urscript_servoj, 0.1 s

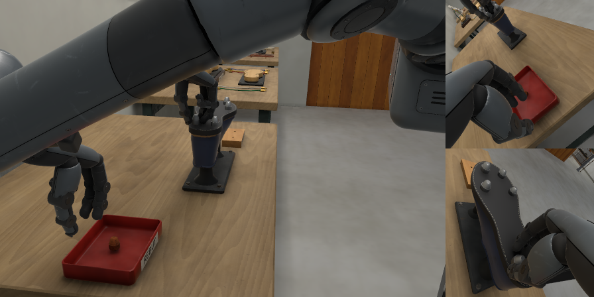R joints 99 11 -88 62 113 -115 -166, 527 41 175, -2 1 -100, -56 -83 0, 18, tips 17 30 123, 25 66 125, 6 63 125, -13 40 66. L joints 73 89 -107 66 -24 75 64, 511 451 136, 0 0 -100, -9 100 0, 30, tips 17 -24 123, 26 -70 125, 6 -70 125, -13 -40 67. Torso joints 649. Base. Camera 164 837 416, 33 -88 -34, -93 -36 2
servoj([1.7197, 0.1898, -1.5303, 1.0895, 1.9661, -2.0029, -2.9028]) # right
rq_move(207) # right
set_thumb([0.017, 0.030, 0.123]) # right
set_index([0.025, 0.066, 0.125]) # right
set_middle([0.006, 0.063, 0.125]) # right
set_ring([-0.013, 0.040, 0.066]) # right
servoj([1.2810, 1.5456, -1.8588, 1.1528, -0.4202, 1.3032, 1.1174]) # left
rq_move(176) # left
set_thumb([0.017, -0.024, 0.123]) # left
set_index([0.026, -0.070, 0.125]) # left
set_middle([0.006, -0.070, 0.125]) # left
set_ring([-0.013, -0.040, 0.067]) # left
set_torso([0.649])
set_base([0.000, 0.000, 0.0000])

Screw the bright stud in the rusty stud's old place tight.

servoj([1.7184, 0.1863, -1.5311, 1.0847, 1.9646, -1.9992, -2.9020]) # right
rq_move(212) # right
set_thumb([0.017, 0.031, 0.124]) # right
set_index([0.025, 0.065, 0.124]) # right
set_middle([0.006, 0.060, 0.125]) # right
set_ring([-0.013, 0.040, 0.067]) # right
servoj([1.2809, 1.5436, -1.8590, 1.1499, -0.4197, 1.3044, 1.1173]) # left
rq_move(174) # left
set_thumb([0.016, -0.024, 0.123]) # left
set_base([0.000, 0.000, 0.0001])
